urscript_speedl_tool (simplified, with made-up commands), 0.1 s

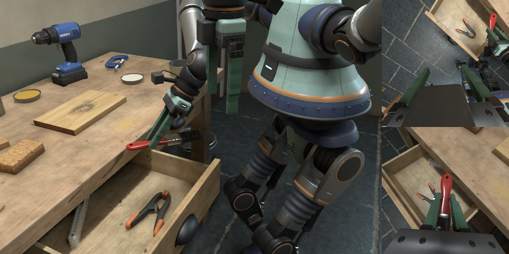R -104 443 726, -55 82 -18, -31 0 95, 22. L 51 239 538, 0 100 0, -31 0 95, 80. Camera 644, -1 49 87, 100 1 0

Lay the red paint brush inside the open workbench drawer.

right: speedl(in_tool([0.000, 0.000, 0.000, 0.00, 0.00, 0.00]), a=5)
right: rq_move(255)
left: speedl(in_tool([0.000, 0.000, 0.000, 0.00, 0.00, 0.00]), a=5)
left: rq_move(0)
